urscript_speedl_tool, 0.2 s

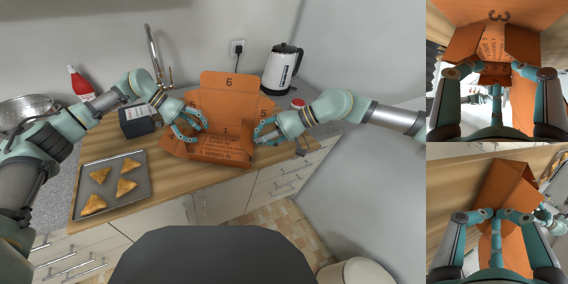R 147 418 404, -73 67 13, -66 -74 12, 6, tips 0 -16 145, 8 3 144, -8 2 144. L -50 416 441, 74 65 -18, -17 44 88, 55, tips 0 37 147, 30 -17 147, -29 -17 146. Base. Head 0 47. Camera 527, 0 73 68, 100 0 0

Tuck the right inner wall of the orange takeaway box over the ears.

speedl(in_tool([-0.001, 0.001, 0.001, 0.00, 0.00, 0.00]), a=5) # right
rq_move(247) # right
set_thumb([0.000, 0.087, -0.050]) # right
set_index([-0.098, -0.055, -0.084]) # right
set_middle([0.099, -0.055, -0.084]) # right
speedl(in_tool([0.000, 0.000, 0.000, 0.00, 0.00, 0.00]), a=5) # left
rq_move(156) # left
set_thumb([0.000, -0.007, -0.002]) # left
set_index([0.000, 0.000, 0.000]) # left
set_middle([0.000, 0.000, 0.000]) # left
set_base([0.000, 0.000, 0.00])
set_head([0.00, 0.00])
